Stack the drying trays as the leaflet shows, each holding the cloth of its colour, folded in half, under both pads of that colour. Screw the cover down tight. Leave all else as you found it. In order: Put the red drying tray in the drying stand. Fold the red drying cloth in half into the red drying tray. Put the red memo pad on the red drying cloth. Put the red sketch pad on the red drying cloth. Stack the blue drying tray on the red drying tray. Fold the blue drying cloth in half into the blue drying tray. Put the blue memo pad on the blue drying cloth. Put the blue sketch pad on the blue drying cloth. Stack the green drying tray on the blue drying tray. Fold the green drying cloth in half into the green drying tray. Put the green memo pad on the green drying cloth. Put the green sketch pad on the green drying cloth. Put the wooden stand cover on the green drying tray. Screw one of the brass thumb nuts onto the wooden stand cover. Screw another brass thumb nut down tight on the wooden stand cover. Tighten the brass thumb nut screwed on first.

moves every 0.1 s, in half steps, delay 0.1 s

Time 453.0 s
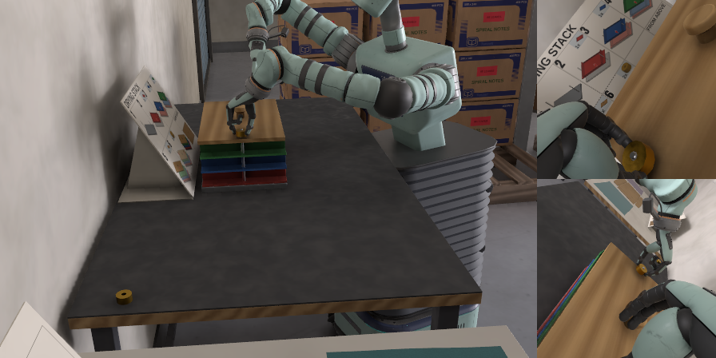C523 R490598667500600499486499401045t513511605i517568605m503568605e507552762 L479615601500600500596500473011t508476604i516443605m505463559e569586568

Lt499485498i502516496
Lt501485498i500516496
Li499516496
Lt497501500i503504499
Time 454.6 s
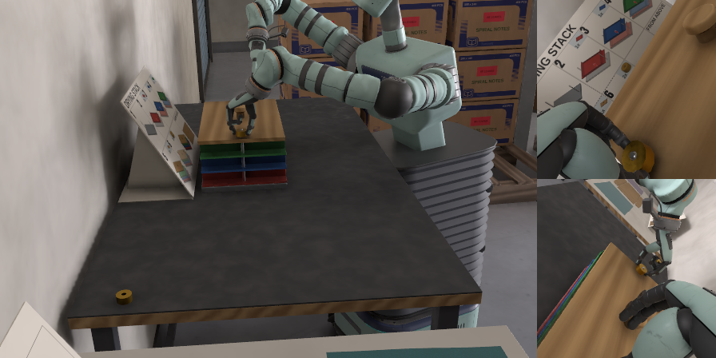C523 R490598667500600499486499401045t513511605i517568605m503568605e507552762 L479615601500600500596500473013t511478603i513443605m505463559e569586568

Lt498487497i504514496
Lt498486497i505514496
Lt498486497i504515496
Lt499485498i503515496
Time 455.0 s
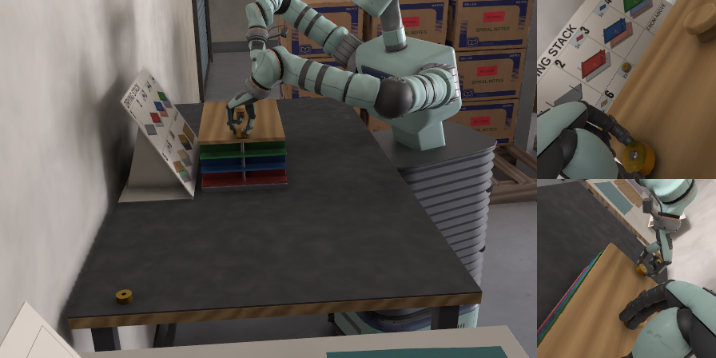C523 R490598667500600499486499401045t513511605i517568605m503568605e507552762 L479615601500600500596500473010t505475603i519443605m505463559e569586568

Lt500485498i501516496
hold
Lt498499501i503505500
Lt497503501i504502500
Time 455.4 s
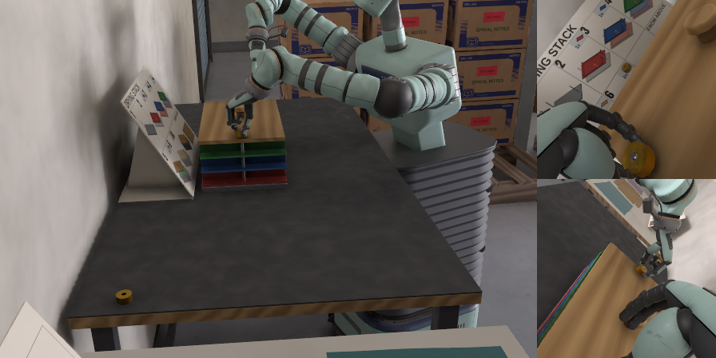C523 R490598667500600499486499401045t513511605i517568605m503568605e507552762 L479615601500600500596500473004t499470603i525445606m505463559e569586568

Lt496505500i504500499
Lt498505500i501499499
Lt504507500i496496499
Lt511508500i489494500
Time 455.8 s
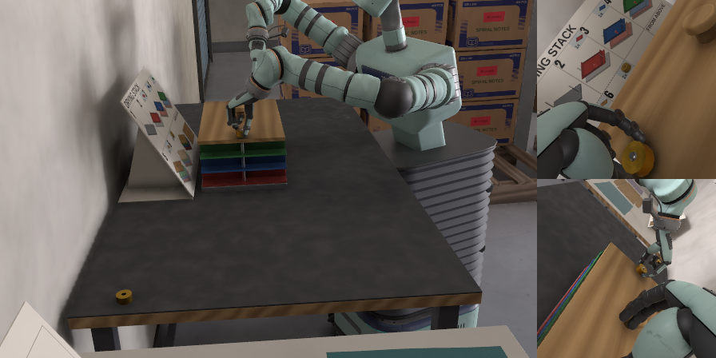C523 R490598667500600499486499401045t513511605i517568605m503568605e507552762 L479615601500600500596500473011t497476604i527444605m505463559e569586568

Lt515506500i486494500
Lt512502500i489498500
Lt506495499i494505499
Lt503488498i499512498
